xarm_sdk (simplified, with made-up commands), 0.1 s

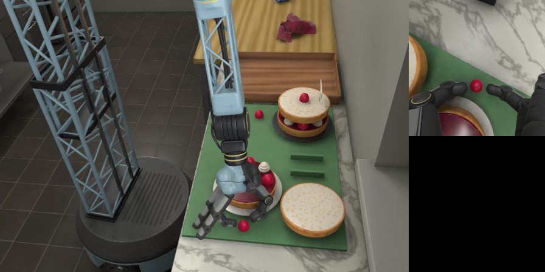R 644 -476 37, 17 -39 -91, -86 -51 6, 36, tips 0 -31 158, 30 125 157, 0 29 161, -30 122 160. Camera 791 -1129 955, -25 70 -67, 96 26 -8
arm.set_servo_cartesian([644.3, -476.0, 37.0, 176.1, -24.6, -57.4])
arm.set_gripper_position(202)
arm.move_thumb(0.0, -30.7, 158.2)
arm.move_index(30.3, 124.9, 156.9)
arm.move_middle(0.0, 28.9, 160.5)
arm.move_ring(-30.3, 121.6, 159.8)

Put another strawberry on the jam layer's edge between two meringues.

arm.set_servo_cartesian([644.4, -476.5, 24.7, 176.2, -24.6, -57.4])
arm.set_gripper_position(154)
arm.move_thumb(0.0, -26.9, 158.2)
arm.move_index(30.3, 124.0, 156.9)
arm.move_middle(0.0, 23.0, 160.5)
arm.move_ring(-30.3, 125.3, 156.3)
